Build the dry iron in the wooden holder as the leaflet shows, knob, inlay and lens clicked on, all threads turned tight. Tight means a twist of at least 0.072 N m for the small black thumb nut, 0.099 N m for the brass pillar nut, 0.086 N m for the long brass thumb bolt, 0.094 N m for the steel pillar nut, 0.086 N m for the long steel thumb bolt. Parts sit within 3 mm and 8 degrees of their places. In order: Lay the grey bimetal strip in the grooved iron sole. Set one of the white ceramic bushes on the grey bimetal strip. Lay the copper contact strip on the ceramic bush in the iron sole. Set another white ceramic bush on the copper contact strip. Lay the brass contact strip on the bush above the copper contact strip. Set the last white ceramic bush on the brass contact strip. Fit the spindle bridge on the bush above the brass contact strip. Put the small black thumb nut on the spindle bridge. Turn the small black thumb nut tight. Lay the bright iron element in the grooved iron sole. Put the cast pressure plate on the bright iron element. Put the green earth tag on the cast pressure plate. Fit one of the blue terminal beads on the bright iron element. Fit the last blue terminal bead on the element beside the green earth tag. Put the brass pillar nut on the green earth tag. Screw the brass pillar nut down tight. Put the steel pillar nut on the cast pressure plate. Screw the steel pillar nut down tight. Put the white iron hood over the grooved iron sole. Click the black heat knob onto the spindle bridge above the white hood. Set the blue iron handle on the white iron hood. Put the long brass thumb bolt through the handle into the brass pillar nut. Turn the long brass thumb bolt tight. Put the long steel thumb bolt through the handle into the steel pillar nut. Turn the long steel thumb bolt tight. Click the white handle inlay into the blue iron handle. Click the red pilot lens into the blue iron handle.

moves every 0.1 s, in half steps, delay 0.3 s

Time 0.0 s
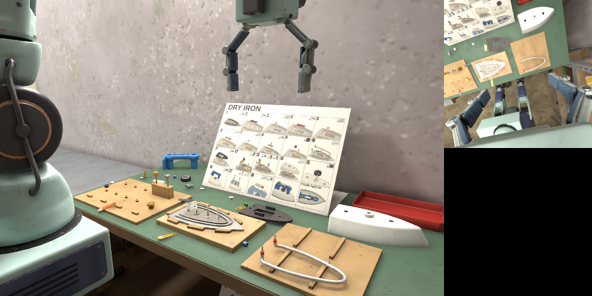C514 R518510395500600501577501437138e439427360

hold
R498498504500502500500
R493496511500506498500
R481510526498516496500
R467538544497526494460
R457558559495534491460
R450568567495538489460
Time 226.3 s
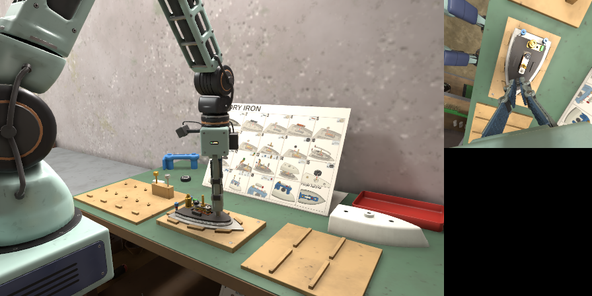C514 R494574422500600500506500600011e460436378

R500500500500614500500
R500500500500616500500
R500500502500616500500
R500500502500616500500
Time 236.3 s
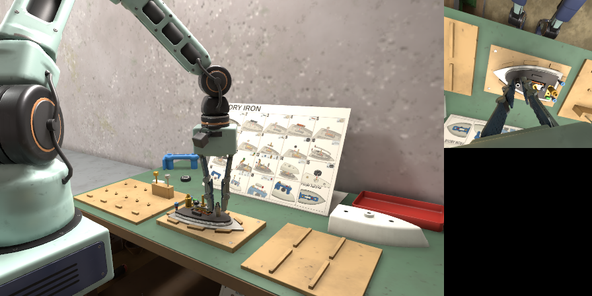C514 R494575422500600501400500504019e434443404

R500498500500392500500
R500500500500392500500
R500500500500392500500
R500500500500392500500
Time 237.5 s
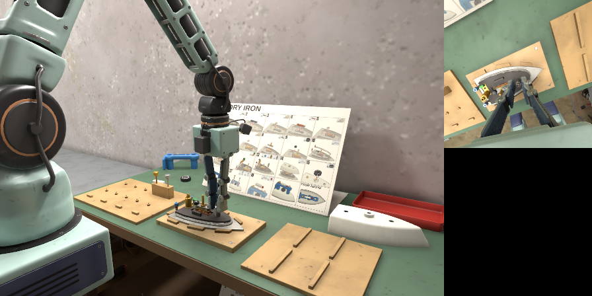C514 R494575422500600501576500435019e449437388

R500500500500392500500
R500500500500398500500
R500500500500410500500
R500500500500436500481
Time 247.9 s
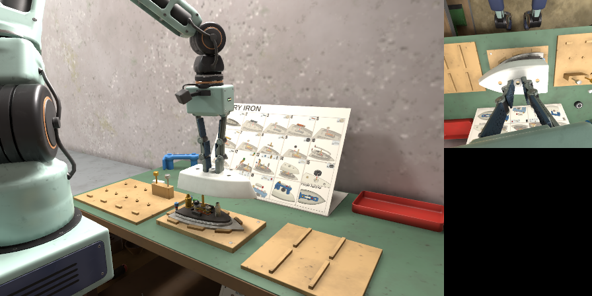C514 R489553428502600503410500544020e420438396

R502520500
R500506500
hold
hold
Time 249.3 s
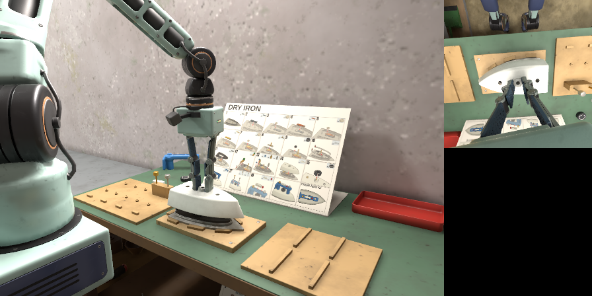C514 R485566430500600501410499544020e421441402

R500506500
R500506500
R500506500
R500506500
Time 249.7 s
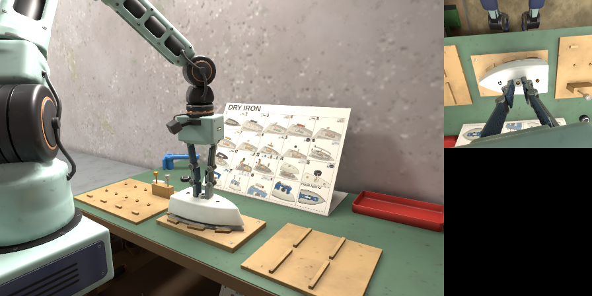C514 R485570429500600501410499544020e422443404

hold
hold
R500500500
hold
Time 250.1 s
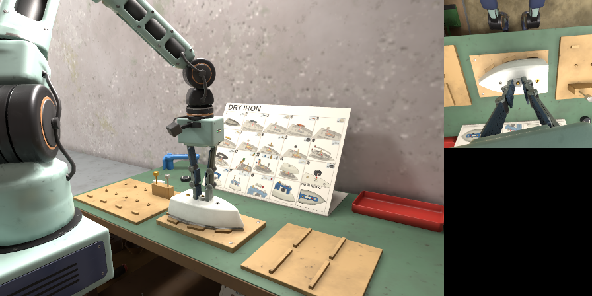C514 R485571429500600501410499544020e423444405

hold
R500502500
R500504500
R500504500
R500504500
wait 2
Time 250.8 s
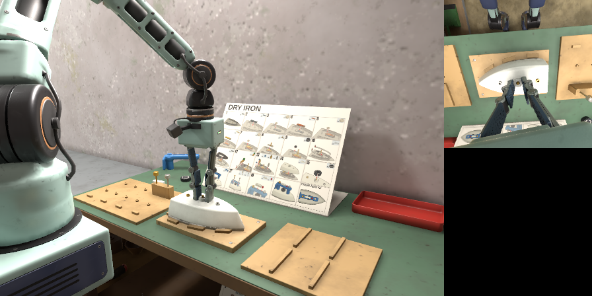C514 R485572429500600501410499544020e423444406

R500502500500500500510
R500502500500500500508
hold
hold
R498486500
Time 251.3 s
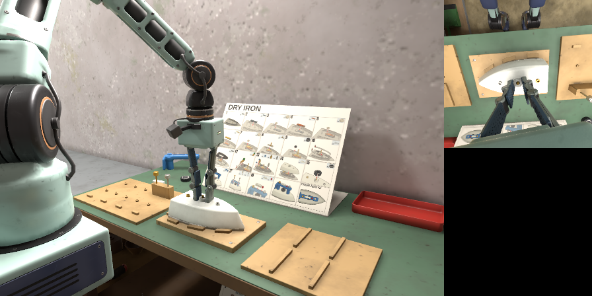C514 R485572429500600501410499544024e423444406

R498458502
R496452518500498500500
R489472543500496502500
R484494573498492500521
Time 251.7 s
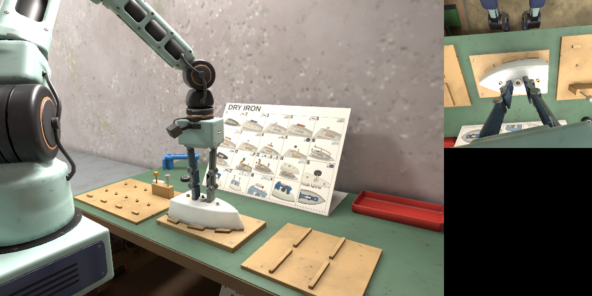C514 R485571430500600501410499544029e422444405

R477506596498490500500e479538546
R471512609500490500500e480544552
R471514613502488500500e486546549
R471514611502488500500e493546547
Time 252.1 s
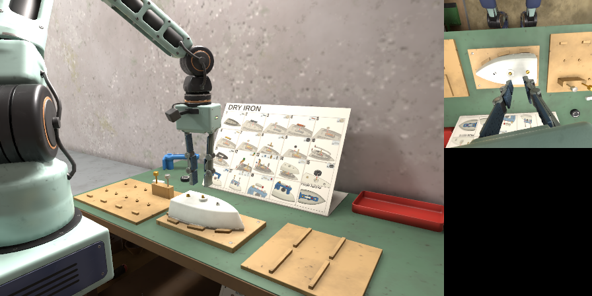C514 R483564438500600501409499541031e419444405

R471514611502490500500
R473514614502490500500
R473514614502488500500
R473512612502488500500
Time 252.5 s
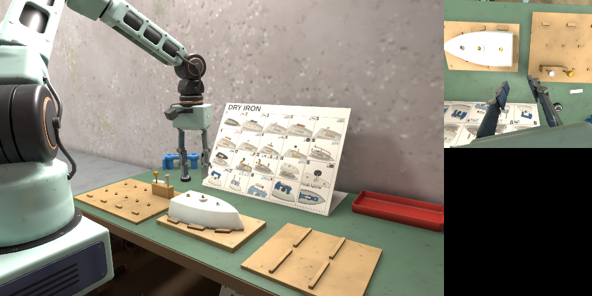C514 R476567463500600500406500533050e415454416

R473512612502490500500
R474514606502490500500
R477516598504490500500
R483526579504492500500
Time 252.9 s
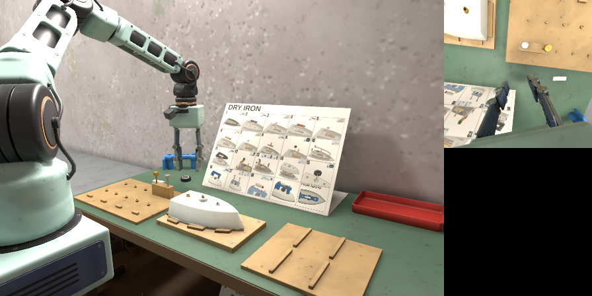C514 R470570488499600499403500525050e416467427

R491548547
R497548524
R499526508
hold
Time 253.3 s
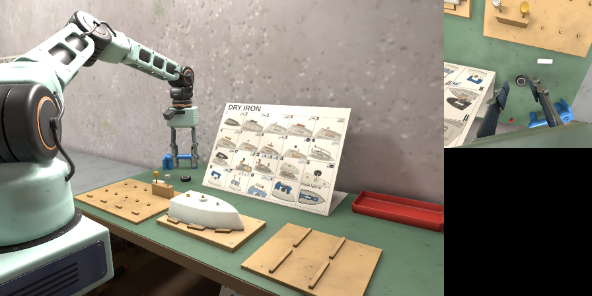C514 R464574508499600499402500518050e422482435

hold
hold
hold
hold
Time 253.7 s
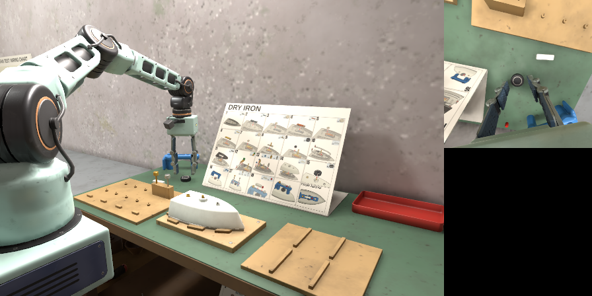C514 R464580511499600500402499518050e423487437

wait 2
R502502500500484500500
R502506500500470500500
R502520500500474500500
R500532500500484500500
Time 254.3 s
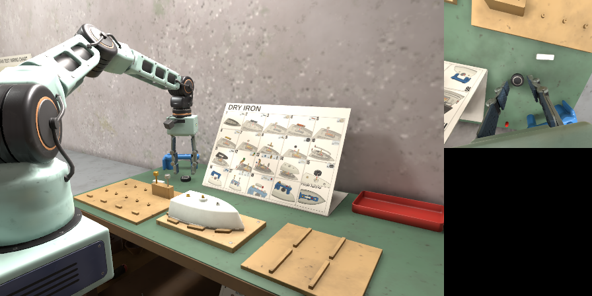C514 R464580511499600501402499518050e423487437

R500526500500492500500
R500514500
hold
hold
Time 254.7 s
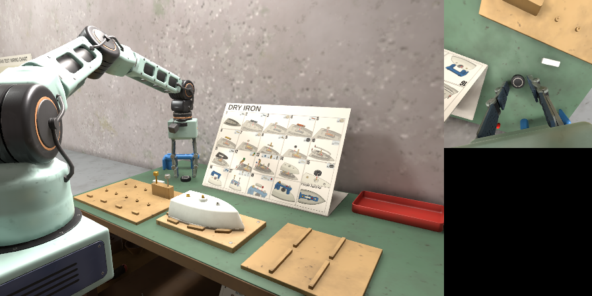C514 R464584511499600500400499500050e424488437

R500500502500500500460
R500500502500500500460
R500500500500500500460
R500500498500500500460
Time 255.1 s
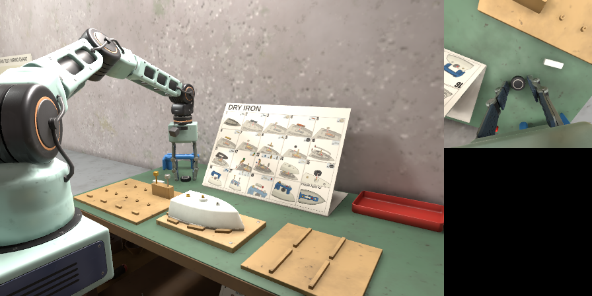C514 R464586511499600501400499499050e424489438

R500500500500500500464
hold
R500500500
hold
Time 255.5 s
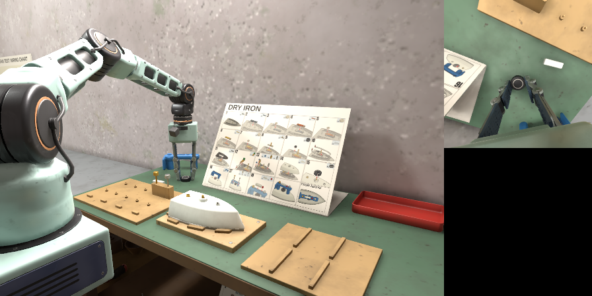C514 R464586511499600500400499499035e424489438

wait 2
R501478494
R504458486e485472488
R510460463500498500500
R515476437
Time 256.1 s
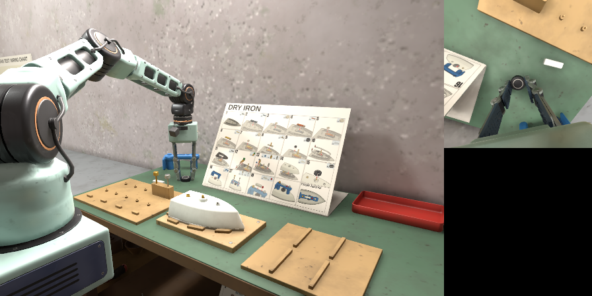C514 R464586511499600500400499499035e425489438

R522480414498496500500
R524476400
R526476394498496500500
R526476392498496500500
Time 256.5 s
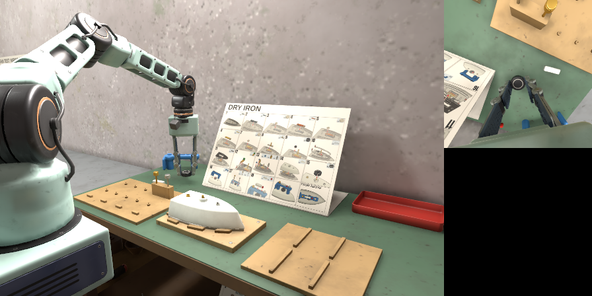C514 R466579503499600501400499498035e421479434

R526476394498494500500
R526476396
R526476394498496500500
R526476394498494500500
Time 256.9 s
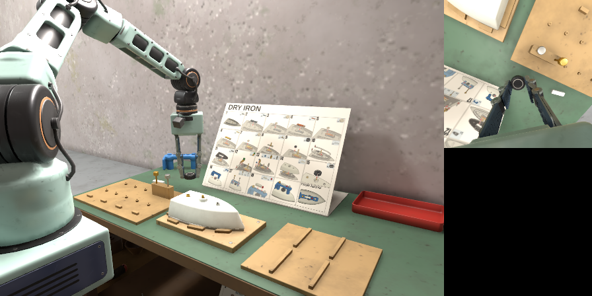C514 R472574481499600502400499495035e418463424

R528474397e507456453
R528476397496496500500
R526478398496496500500
R525480406498496500500
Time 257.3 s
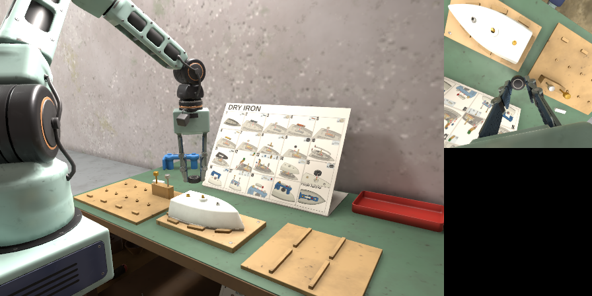C514 R477569458500600502400500491035e420449412

R518494430
R513510455498498500500
R508516479
R503514494
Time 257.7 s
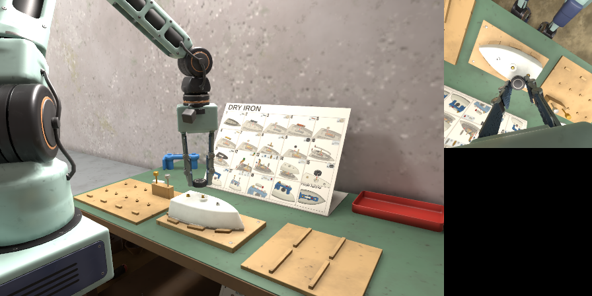C514 R483564436500600502401500488035e423440400

R500508500
hold
hold
hold
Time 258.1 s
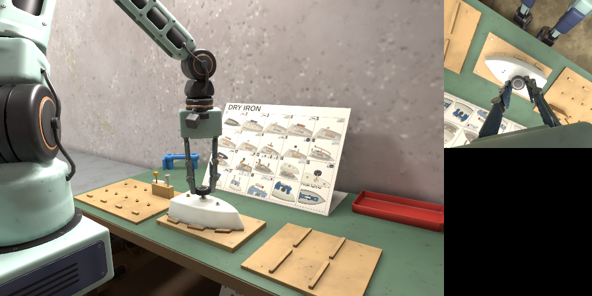C514 R485566429500600501401500487035e425439399

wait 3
R502502502
R502506502
R500508500
hold
R500506498
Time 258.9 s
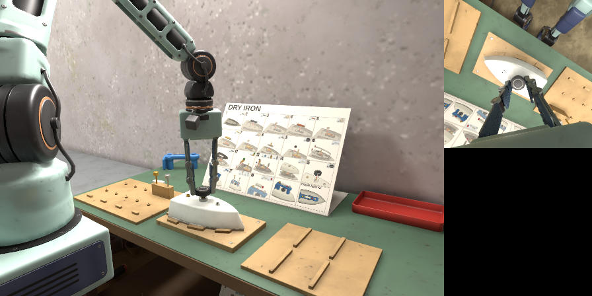C514 R485567429500600501401500487035e425440400

hold
hold
R498500498
R498496498
R500494500
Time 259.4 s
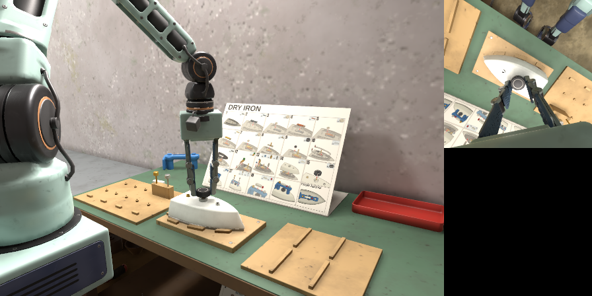C514 R485567430500600501401500487035e426440400

hold
hold
hold
hold
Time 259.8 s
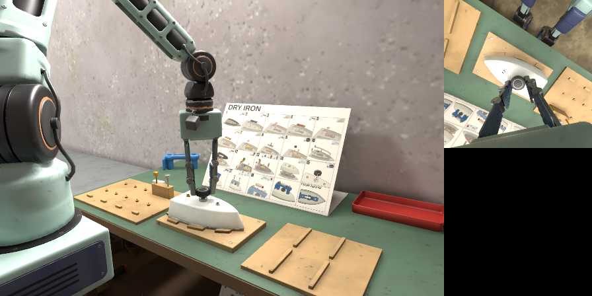C514 R485567429500600501401500487035e425440399

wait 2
R500502500
R498504500
R498506500
R500506500
R500506500
hold
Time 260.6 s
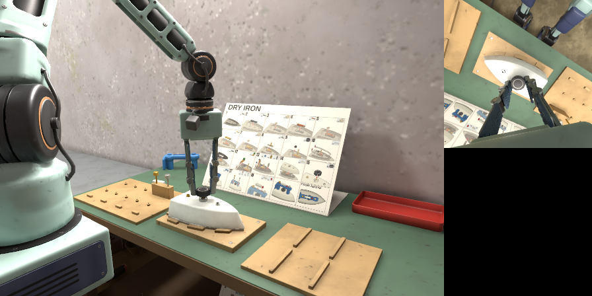C514 R485567429500600501401500487035e425440400

R500502502
hold
hold
R502502500
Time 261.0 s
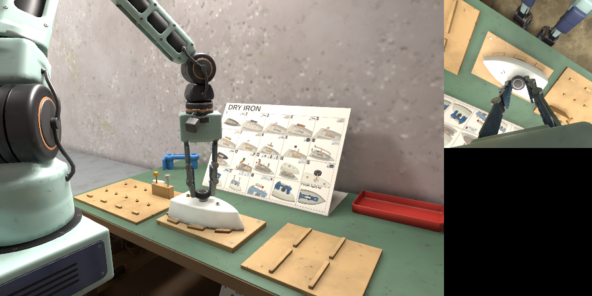C514 R485568429500600501401500487035e425440400

R500504500
R500508502
R500510502
R500516502
R500520502
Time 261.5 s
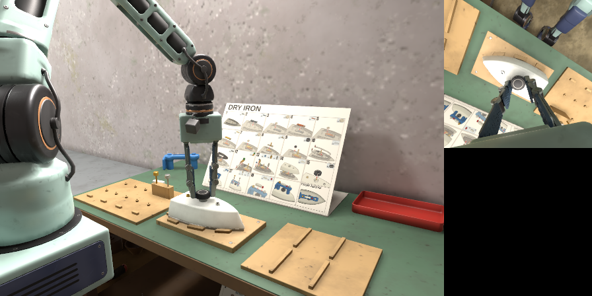C514 R485569429500600501401500487035e426440401

R500522502
hold
R500520502
hold
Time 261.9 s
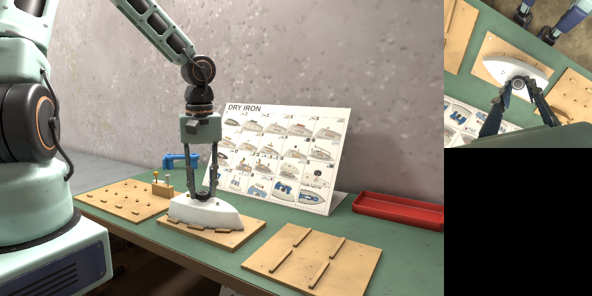C514 R485569429500600501401500487035e426441401

hold
hold
R500512502
R500506502
R500500500
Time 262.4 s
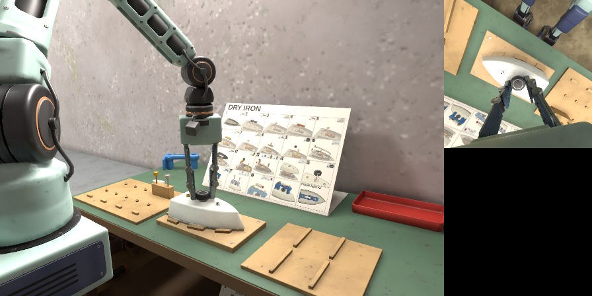C514 R485570429500600501401500487035e426441402

R500496500
hold
hold
R500496502500500500510
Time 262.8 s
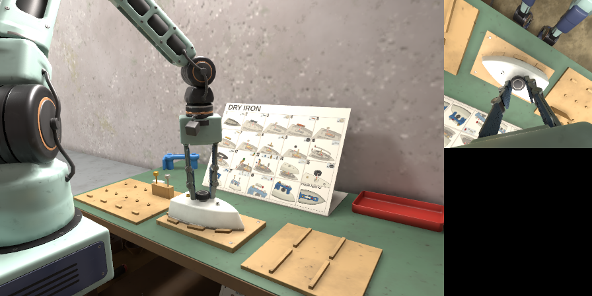C514 R485570429500600501401500487034e426441401

R500496502500500500508
R500496500
hold
R500490500
R500472500
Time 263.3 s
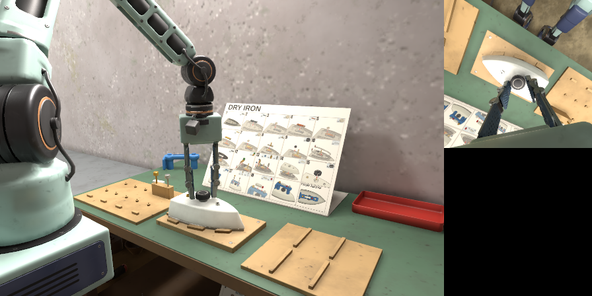C514 R485569430500600501401500487043e426440401

R500450504500496500500
R497430510500494498500
R492430531499482494500
R487444563497466490500
